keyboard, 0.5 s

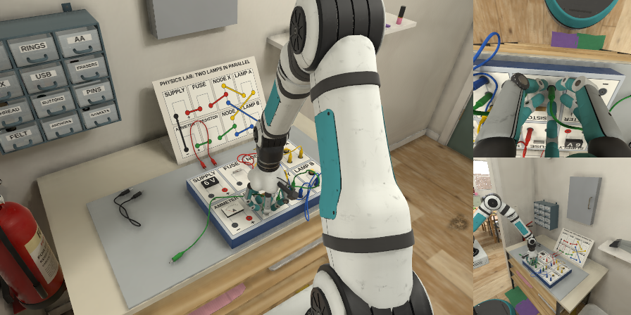R 89 733 683, 0 100 0, -96 0 30, 31, tips 0 -25 145, 22 -7 146, 13 19 146, -14 18 145, -21 -7 146. Base. Camera 811, 1 63 77, 100 -1 0

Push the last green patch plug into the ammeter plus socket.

> r20 z2 middle 1 0 1 ring 0 0 1
